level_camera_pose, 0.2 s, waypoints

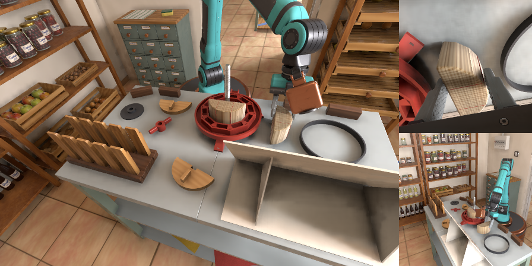R 227 443 463, -9 97 -24, 95 1 -31, 52. Camera 508, -8 74 67, 99 10 0
R557611366491597476595501469052

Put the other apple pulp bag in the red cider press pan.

R555601368493597475597501475042
